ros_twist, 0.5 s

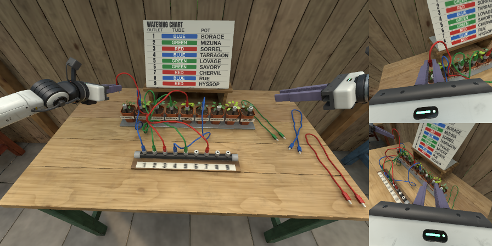R 515 -379 285, 70 45 -56, 54 -84 0, 24. L 742 197 221, 81 -37 -46, -42 -91 0, 13. Base. Head -8 45. Camera 151 -11 576, 70 -10 -71, -14 -99 0

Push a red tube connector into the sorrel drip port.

right_twist: {linear: {x: 0.000, y: 0.000, z: 0.000}, angular: {x: 0.00, y: 0.00, z: 0.00}}
right_gripper: {position: 0.024}
left_twist: {linear: {x: 0.005, y: 0.002, z: -0.023}, angular: {x: 0.00, y: -0.01, z: -0.01}}
left_gripper: {position: 0.000}
cmd_vel: {linear: {x: 0.000, y: 0.000}, angular: {z: 0.000}}
head: {pan: 0.00, tilt: 0.00}
